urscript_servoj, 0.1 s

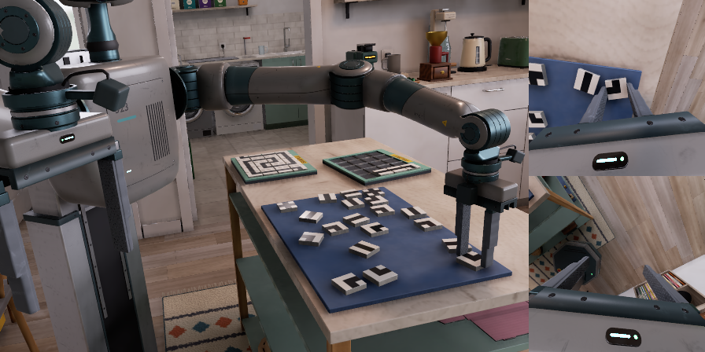R joints -7 114 17 123 -65 85 -143, 397 -451 259, 0 0 -100, 0 -100 0, 128. L joints 90 16 -106 50 -79 78 89, 775 170 30, 0 0 -100, 83 -56 0, 47. Torso joints 657. Base. Camera 817 -776 509, -45 84 -31, 89 45 -7
servoj([-0.1140, 1.9863, 0.2917, 2.1483, -1.1330, 1.4857, -2.5001]) # right
rq_move(0) # right
servoj([1.5720, 0.2726, -1.8509, 0.8713, -1.3841, 1.3673, 1.5536]) # left
rq_move(162) # left
set_torso([0.657])
set_base([0.000, 0.000, 0.0000])

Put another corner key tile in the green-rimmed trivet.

servoj([-0.1130, 1.9858, 0.2913, 2.1488, -1.1332, 1.4862, -2.4997]) # right
servoj([1.5934, 0.2806, -1.8469, 0.8891, -1.3796, 1.3843, 1.5532]) # left
rq_move(181) # left
set_base([0.000, 0.000, 0.0002])
